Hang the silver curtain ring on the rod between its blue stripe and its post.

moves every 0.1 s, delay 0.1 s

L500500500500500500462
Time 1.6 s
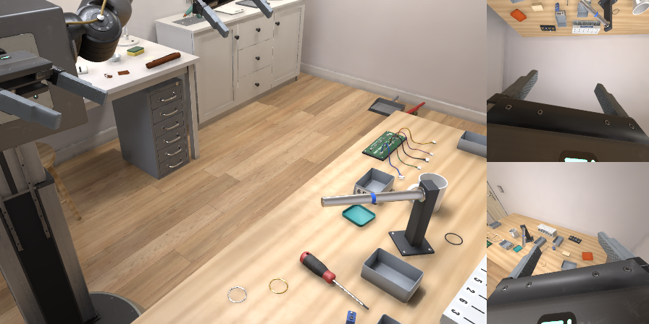C533 R446558369592532478483480403110e353505339 L503556466559553439578483560110e434517565

L506506500
L515516499501501502500
L525529497501503503500
L532539495501503504500
L533546492501503504500
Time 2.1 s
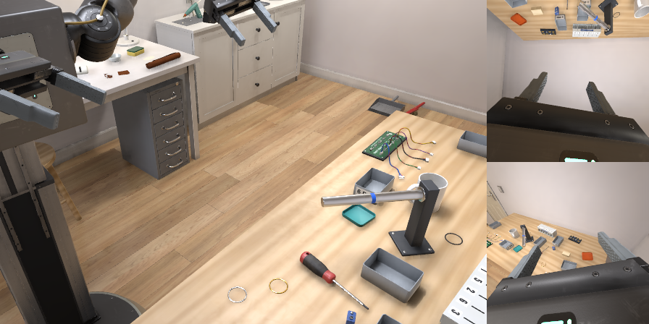C533 R446558369592532478483481403110e353505339 L510565465556555438580484558072e442521565

L530548490502503504500
L524549486502503503500
L519550483502503503500
L514552480502503504500
L509552479502503504500
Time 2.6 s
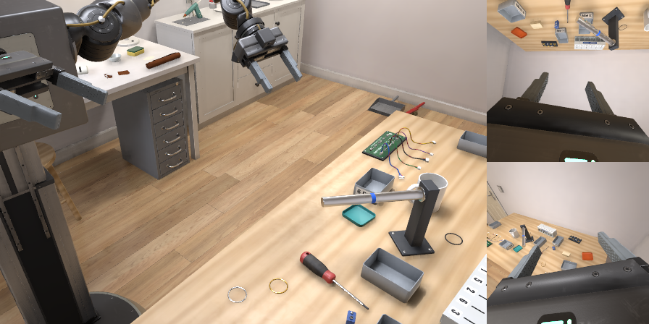C533 R446558369592532478483480403110e353505339 L523590458548560436584488552072e465537561

L504552476503503504500
L500551474503503503500
L495550472502503503500
L491549472502503503500
L487547471502503504500
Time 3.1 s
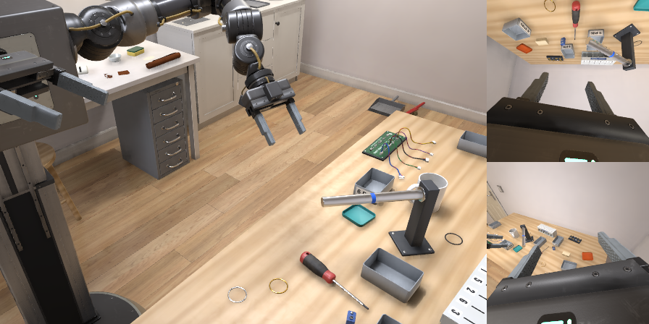C533 R447558369592532478483480403110e353505339 L524617445540566436588492547072e483557551

L484546470503503504500
L482546469503503503500
L480545468503503503500
L479544469503503503500
L478543469503503503500
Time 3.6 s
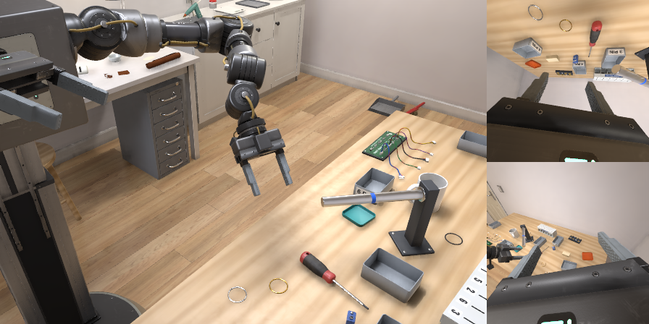C533 R447558369592532478483480403110e353505339 L515642429532571438591496542072e492583537

L477543470503503503500
L475543470503503503500
L475543470503503503500
L476544470503503503500
L478544472502502502500
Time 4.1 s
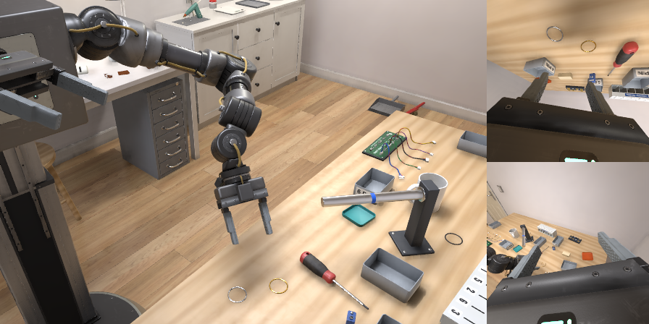C533 R447558369592532478483480403110e353505339 L503664413524576440593499536072e493606520

L481543476501501501500
L486537481501501501500
L492529487
L496517493
L498507498
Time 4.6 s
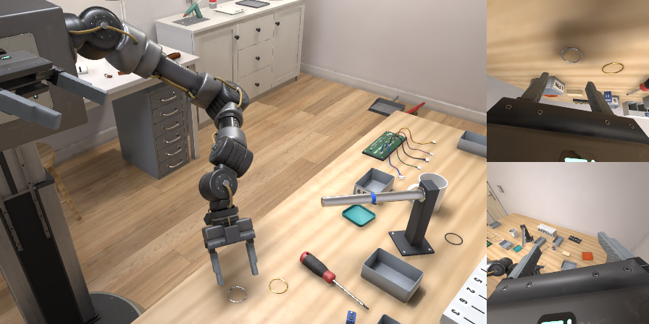C533 R447558369592532478483480403110e353505339 L496684403521578441594500534072e488622508

L500501500
hold
hold
L501509499
L501519499
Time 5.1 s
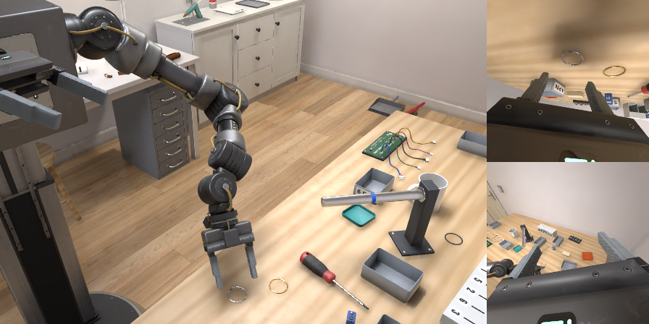C533 R447558369592532478483480403110e353505339 L496685402521578441594500534072e487623508

L500525499
L500522500
L500517500
L500512500
L500506500
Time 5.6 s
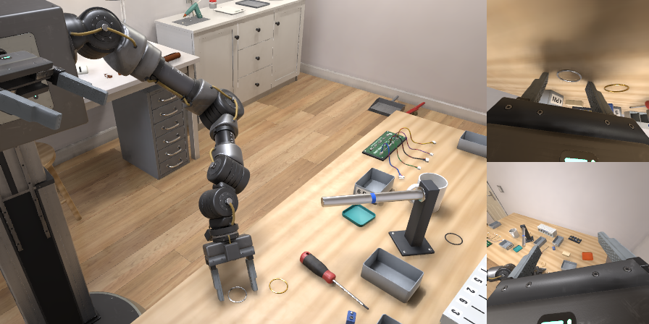C533 R447558369592532478483480403110e353505339 L496695402521578441594500534072e484627507

hold
L500504500500499500460
L500504500500499500460
L500504500501500500460
L499504499501500500460
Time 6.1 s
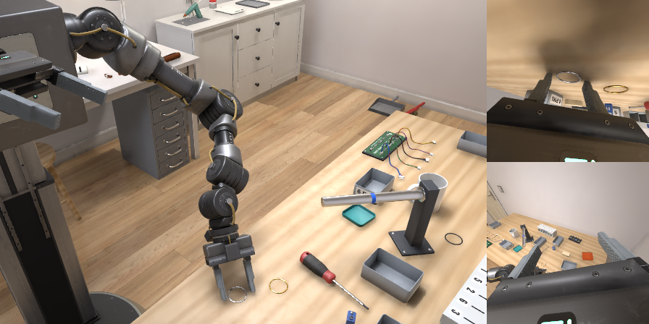C533 R446558369592532478484480403110e353505339 L496695402522577440594500535053e483628507

L501504500501500500460
L501504500501500500490
L501504500501500500490
L501504500500500500490
hold
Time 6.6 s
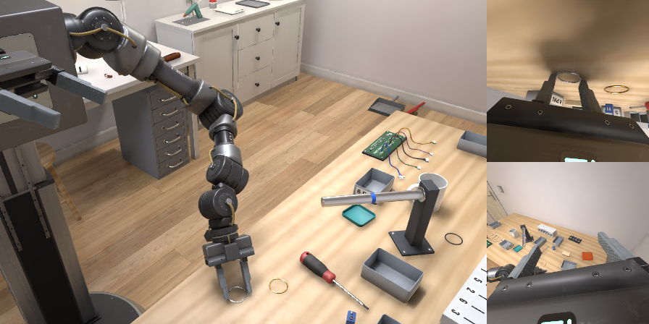C533 R446558369592532478483480403110e353505339 L496695402521577440594500534044e483628507

hold
hold
hold
L501490500501497501500
L502477501500494504500
L504471501496486509500
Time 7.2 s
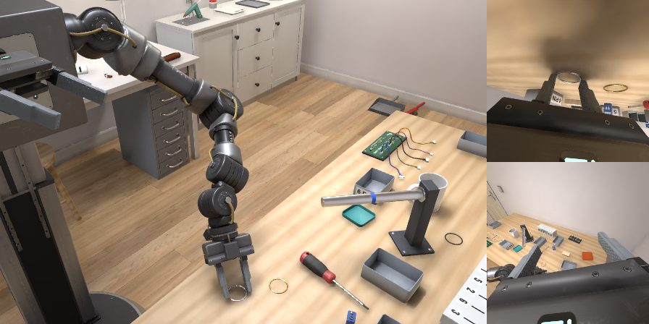C533 R447558369592532478483480403110e353505339 L496693402522577441593501537044e484628507

L505475503494478513500
L504479504493475516500
L505482504493474516500
L506484505492474516500
L506485505492474516500
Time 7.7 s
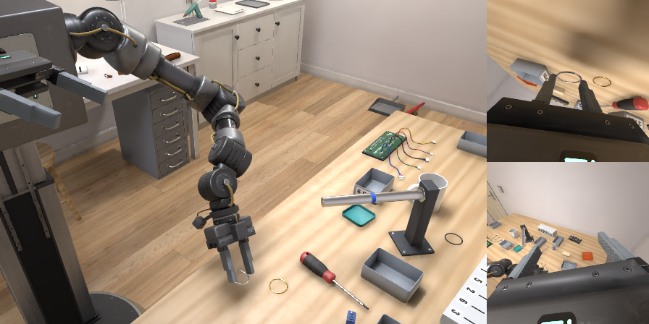C533 R446558369592532478483480403110e353505339 L499681404526577442568528568044e485625509

L506485506492474516500
L506485507492474516500
L506486507491474515500
L507486508490473515500
L507487508490473516500
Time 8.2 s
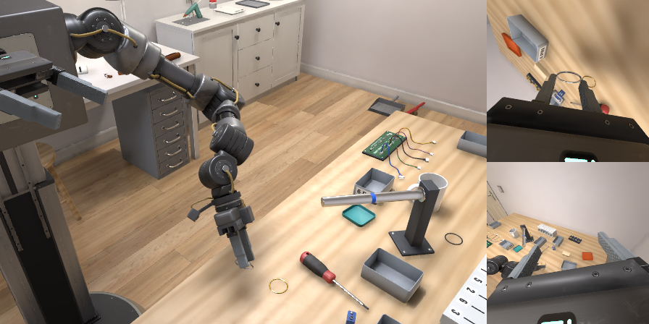C533 R446558369592532478483480403110e353505339 L502674408531576443520553582044e485625511

L508488509490474516500
L507489509490475515500
L507489510490475515500
L508489510489474515500
L508490511489474515500
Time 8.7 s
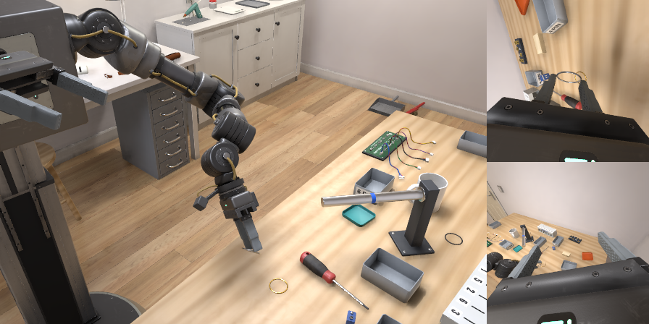C533 R447558369592532478484480403110e353505339 L506667413536575445466565568044e485624514

L508492511489474514500
L509492511489474514500
L508492511488475514500
L508493511488475514500
L509494511488474514500
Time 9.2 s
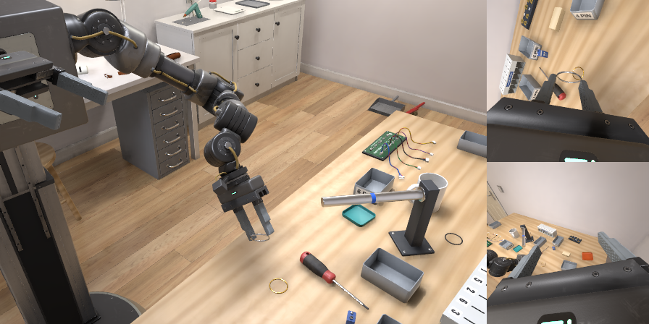C533 R447558369592532478484480403110e353505339 L510663418542574448426561529044e484623517

L509494510487474514500
L509494510487475513500
L509494510487475513500
L510495511486474513500
L510496510486474512500
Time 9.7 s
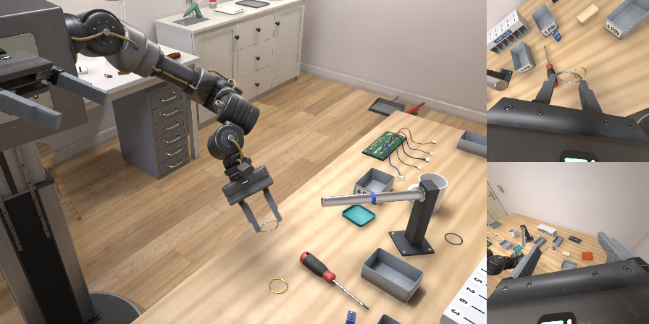C533 R447558369592532478484480403110e353505339 L515660424547574451412541478044e483622520

L510496510486475512500
L510496509486475512500
L511496509485474512500
L511497509485474512500
L511498508485475512500
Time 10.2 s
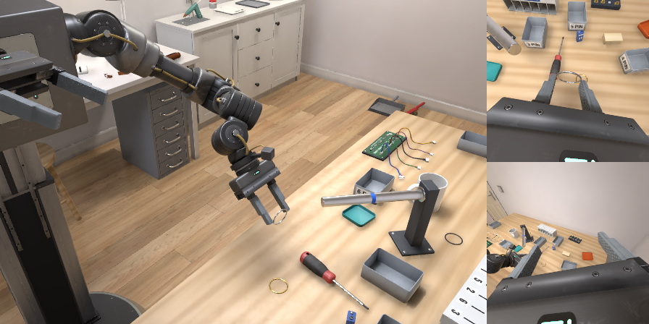C533 R447558369592532478484480403110e353505339 L521658429553572455428511432044e482623522

L511497508485475511500
L512497508484475511500
L513497507484475510500
L514498506484475510500
L514498506484475510500
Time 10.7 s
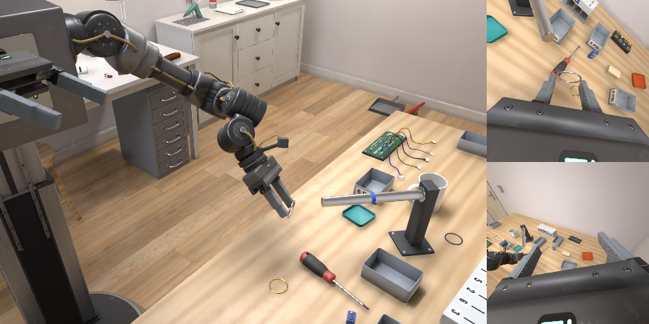C533 R447558369592532478484480403110e353505339 L527657433557571460466477409044e480625522

L515498506484476510500
L516498506485477509500
L516499505488482507500
L515499505492487504500
L509499503496493502500
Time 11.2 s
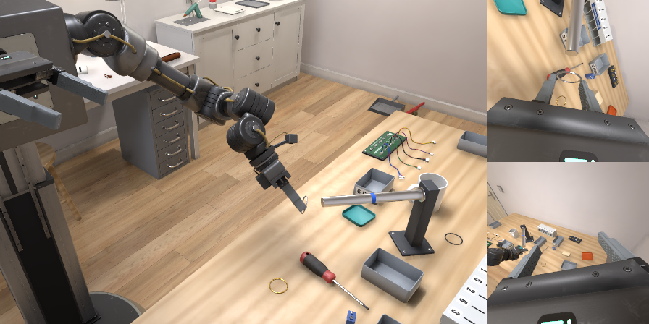C533 R447558369592532478483480403110e353505339 L535656436561571465506452413044e479628519

L503499501
hold
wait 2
L506499501
L512499501
L516498501500501501500
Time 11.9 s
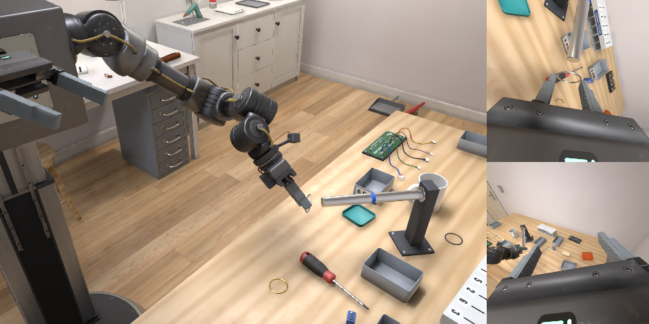C533 R446558369592532478483480403110e353505339 L537656437561571466510450414044e479628518

L516499502
L517499502
L516499502
L518499502
L520500503
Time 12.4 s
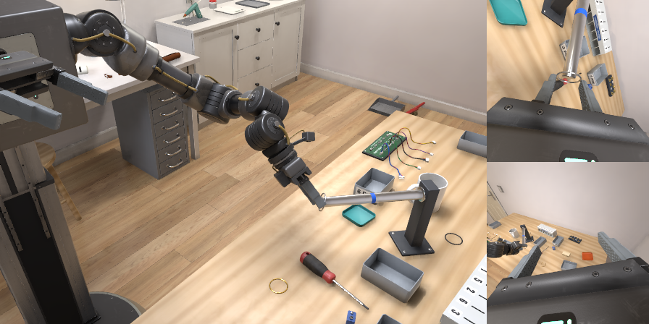C533 R447558369592532478483480403110e353505339 L546655437560572465510450414044e481626518

L525500503
L529499503
L533499504
L535500504
L536500504
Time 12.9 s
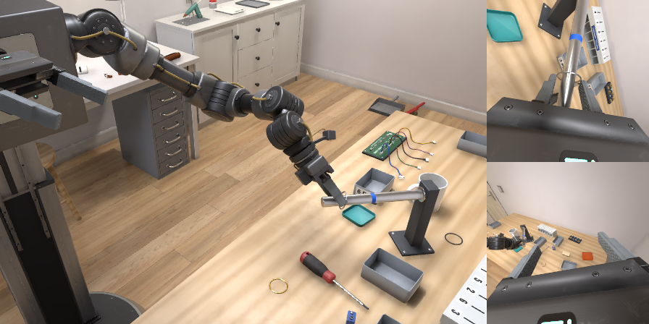C533 R447558369592532478483480403110e353505339 L560655439560572465510450414044e484623515

L537499504
L537499505500500500500
L536500505
L532502504
L526503503
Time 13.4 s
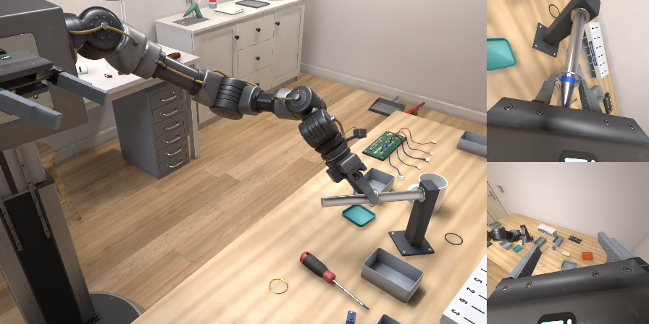C533 R447558369592532478483480403110e353505339 L579655442560572465510450414044e491618508

L520503502
L513502501
L506501501
L502500500
hold
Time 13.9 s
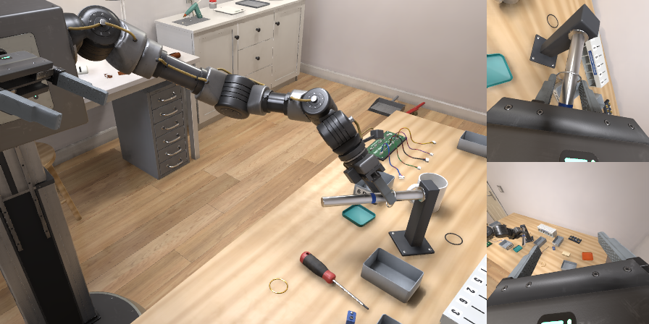C533 R447558369592532478483480403110e353505339 L589657443560572465510450414044e494614502

hold
hold
L500500500500500500536
hold
hold
hold
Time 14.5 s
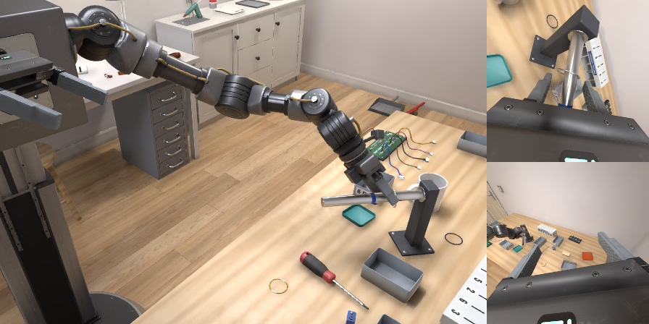C533 R447558369592532478483480403110e353505339 L589657442561571465510450414067e494614502

hold
hold
L497495503
L493486508e500495514
L488473512
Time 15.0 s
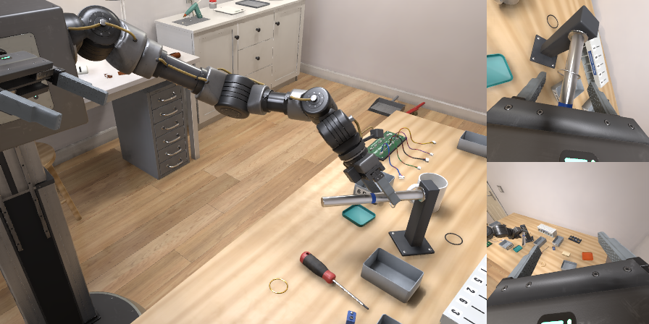C533 R447558369592532478483480403110e353505339 L588656443560572465510450414080e494614503

L484463516
L482460516
L482460515
L484467511
L488475507
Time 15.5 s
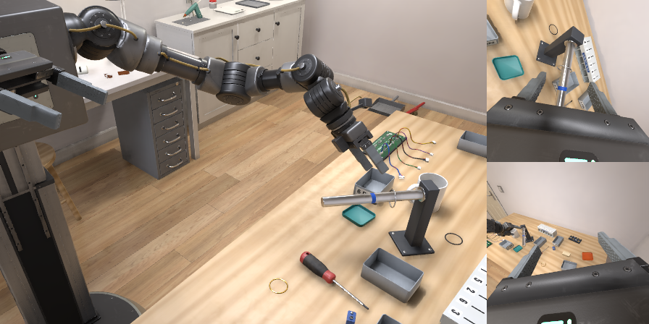C533 R446558369592532478484480403110e353505339 L580637451561571465510450414080e494610513

L493485504
L497493502
hold
hold
hold
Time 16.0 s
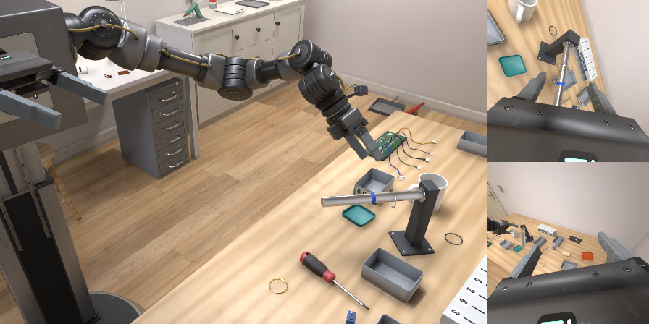C533 R447558369592532478483480403110e353505339 L577632452560572465510450414080e494607516

hold
hold
hold
hold
hold
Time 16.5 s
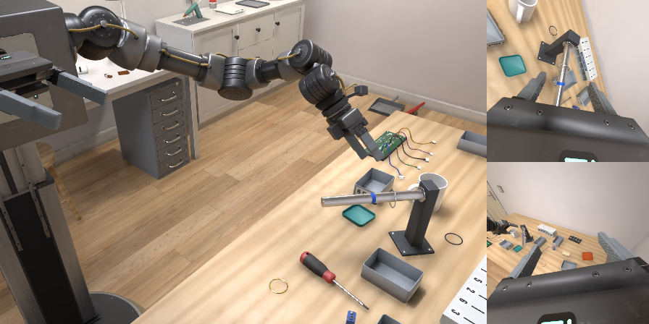C533 R447558369592532478483480403110e353505339 L577632452560572465510450414080e494607516

hold
hold
hold
hold
hold
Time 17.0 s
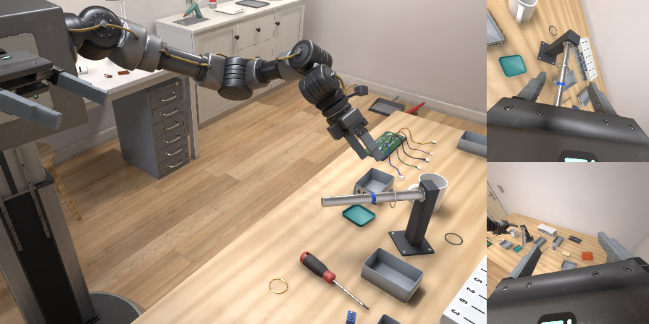C533 R447558369592532478483480403110e353505339 L577632452560572465510450414080e494607516

done
